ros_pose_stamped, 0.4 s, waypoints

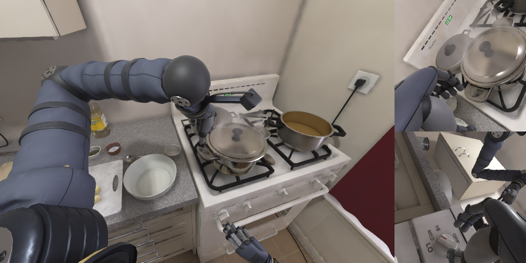R 389 62 826, 54 83 -12, -50 43 76, 36, tips 15 21 125, 24 72 126, 6 72 126, -10 41 65, -22 39 59. L 414 202 1194, 0 1 -100, -95 -31 0, 61, tips 15 -9 124, 21 -85 125, 4 -84 125, -13 -85 122, -28 -86 109. Base. Head 32 38. Camera 124 46 1471, 67 42 -62, 53 -85 0
right_pose: {position: {x: 0.3886, y: 0.0616, z: 0.8261}, orientation: {x: -0.050, y: 0.746, z: 0.533, w: 0.396}}
right_gripper: {position: 0.0357}
right_thumb: {thumb_x: 0.0152, thumb_y: 0.0214, thumb_z: 0.1245}
right_index: {index_x: 0.0235, index_y: 0.0721, index_z: 0.1256}
right_middle: {middle_x: 0.0059, middle_y: 0.0720, middle_z: 0.1256}
right_ring: {ring_x: -0.0098, ring_y: 0.0411, ring_z: 0.0649}
right_little: {little_x: -0.0215, little_y: 0.0388, little_z: 0.0594}
left_pose: {position: {x: 0.4136, y: 0.2017, z: 1.1936}, orientation: {x: -0.810, y: 0.586, z: 0.003, w: 0.003}}
left_gripper: {position: 0.0605}
left_thumb: {thumb_x: 0.0147, thumb_y: -0.0091, thumb_z: 0.1240}
left_index: {index_x: 0.0210, index_y: -0.0847, index_z: 0.1250}
left_middle: {middle_x: 0.0037, middle_y: -0.0845, middle_z: 0.1252}
left_ring: {ring_x: -0.0127, ring_y: -0.0849, ring_z: 0.1218}
left_little: {little_x: -0.0278, little_y: -0.0864, little_z: 0.1087}
base: {forward: 0.0000, left: 0.0000, turn_left: 0.000}
head: {pan: 0.558, tilt: 0.662}

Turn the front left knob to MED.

right_pose: {position: {x: 0.3551, y: 0.0092, z: 0.8329}, orientation: {x: -0.050, y: 0.745, z: 0.535, w: 0.396}}
right_gripper: {position: 0.0356}
right_thumb: {thumb_x: 0.0153, thumb_y: 0.0214, thumb_z: 0.1245}
right_index: {index_x: 0.0233, index_y: 0.0721, index_z: 0.1261}
right_middle: {middle_x: 0.0059, middle_y: 0.0721, middle_z: 0.1256}
right_ring: {ring_x: -0.0098, ring_y: 0.0404, ring_z: 0.0656}
right_little: {little_x: -0.0214, little_y: 0.0388, little_z: 0.0596}
left_pose: {position: {x: 0.4133, y: 0.2013, z: 1.1938}, orientation: {x: -0.810, y: 0.586, z: 0.003, w: 0.004}}
left_thumb: {thumb_x: 0.0148, thumb_y: -0.0093, thumb_z: 0.1238}
left_index: {index_x: 0.0211, index_y: -0.0846, index_z: 0.1250}
left_middle: {middle_x: 0.0042, middle_y: -0.0850, middle_z: 0.1251}
left_ring: {ring_x: -0.0127, ring_y: -0.0853, ring_z: 0.1217}
left_little: {little_x: -0.0277, little_y: -0.0864, little_z: 0.1087}
base: {forward: -0.0003, left: 0.0000, turn_left: 0.000}
